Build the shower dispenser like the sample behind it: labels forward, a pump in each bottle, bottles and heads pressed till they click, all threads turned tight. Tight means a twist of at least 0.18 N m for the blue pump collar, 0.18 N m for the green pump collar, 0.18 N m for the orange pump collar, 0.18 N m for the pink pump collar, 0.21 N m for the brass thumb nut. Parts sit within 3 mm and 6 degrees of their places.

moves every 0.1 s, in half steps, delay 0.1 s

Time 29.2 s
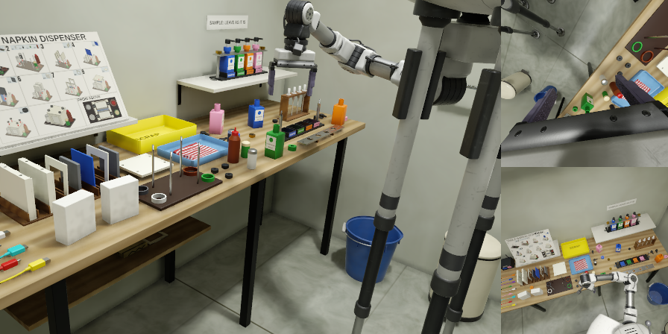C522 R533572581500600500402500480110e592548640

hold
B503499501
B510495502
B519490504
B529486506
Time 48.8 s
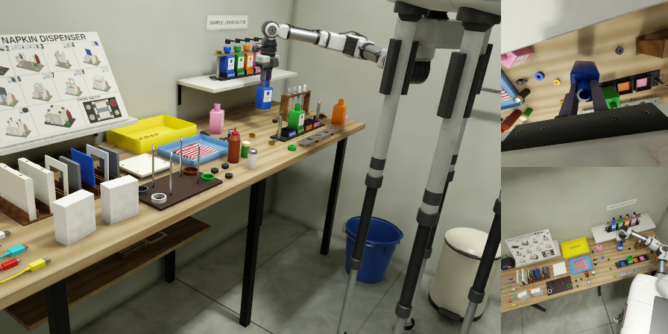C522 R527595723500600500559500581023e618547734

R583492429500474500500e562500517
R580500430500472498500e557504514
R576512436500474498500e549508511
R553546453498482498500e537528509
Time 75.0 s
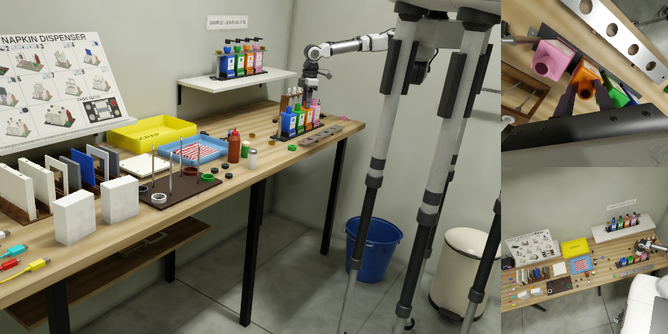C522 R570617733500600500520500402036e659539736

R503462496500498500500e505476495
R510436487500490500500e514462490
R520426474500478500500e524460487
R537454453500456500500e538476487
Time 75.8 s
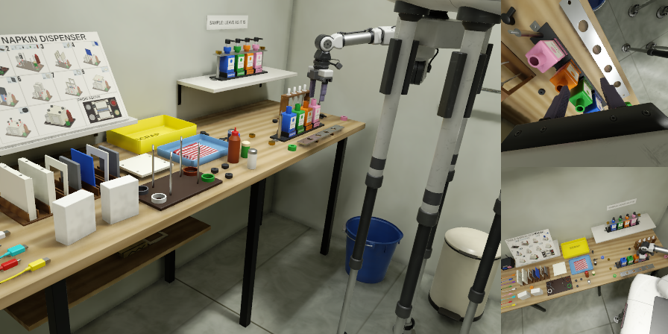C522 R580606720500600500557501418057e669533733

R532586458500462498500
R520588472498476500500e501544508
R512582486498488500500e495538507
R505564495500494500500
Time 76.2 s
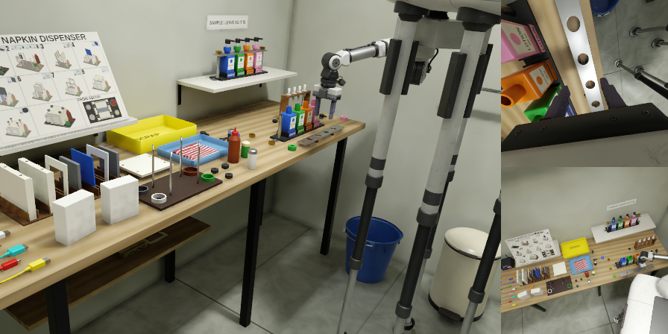C522 R587623710500600500579500438057e672542734

R500544498
R500520500
hold
hold
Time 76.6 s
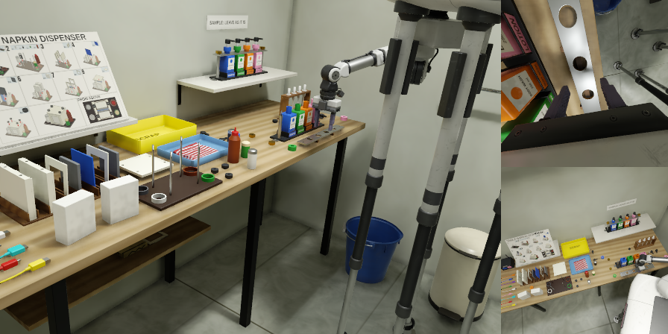C522 R588634709500600500580500440057e670547735

hold
hold
R498516500
R498532500
R500536500
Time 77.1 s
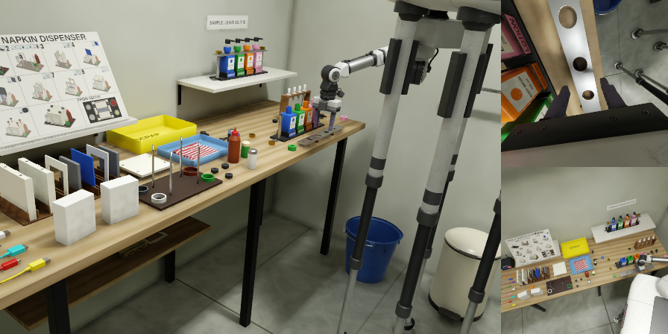C522 R588635709500600500580500440057e670548735

R500528500
R500516500
hold
hold
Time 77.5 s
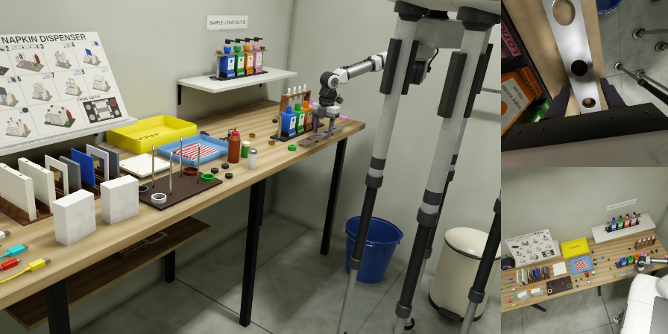C522 R588641709500600500580500440057e669552735

hold
R500500500500500500460
R500500500500500500460
R500500500500500500460
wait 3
R500500500500500500460
R500500500500500500460
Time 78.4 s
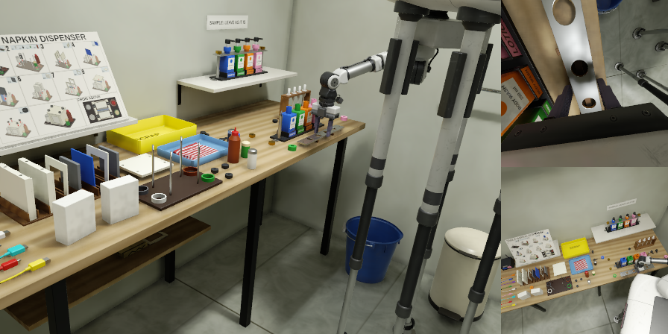C522 R588641709500600500580500440044e669552735

R500500500500500500490
R500500500500500500490
R500500500500500500490
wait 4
R500482500
R498460500
R494432503e503454496
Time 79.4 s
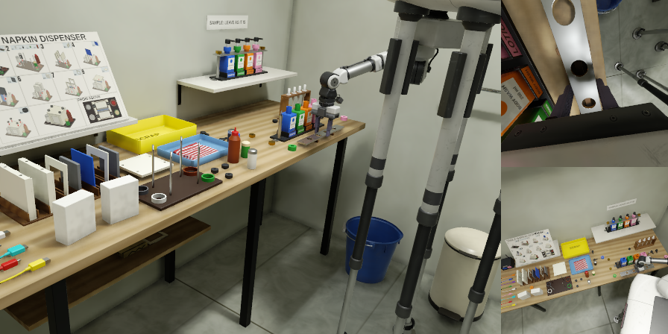C522 R588640709500600500580500440043e669551735

R487412508
R473404518
R460410525
R451424530
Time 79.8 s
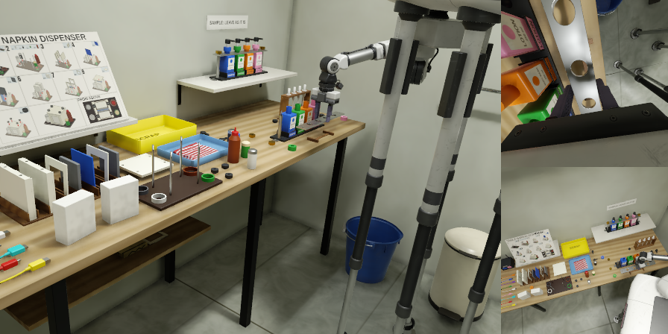C522 R585623711500600500580500440043e669541734

R449440531e461472503
R458460526
R469476518
R485488508
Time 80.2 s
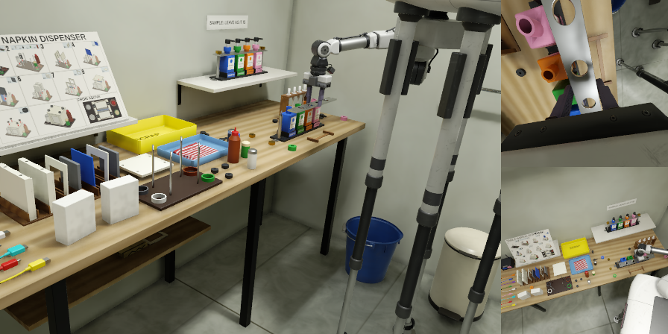C522 R574609718500600500580500440043e661536735

hold
hold
hold
hold
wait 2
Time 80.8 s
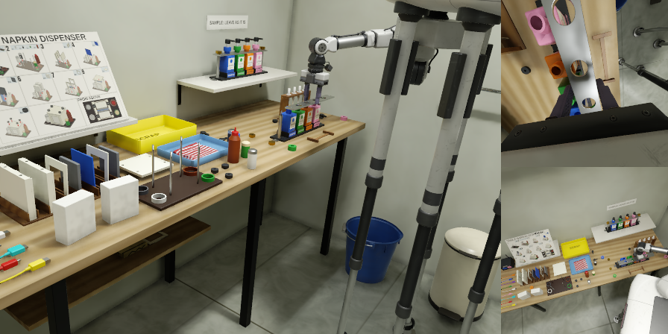C522 R573609718500600500580500440043e661536735

R488498511
R475498521
R464498529
R459500531
R471510522e473506504
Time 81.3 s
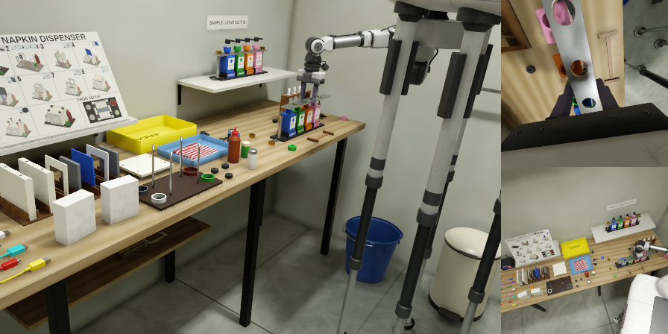C522 R568608723500600500580500440043e655537736

R486518510e490504503
R497520504
R500518502
R500520500
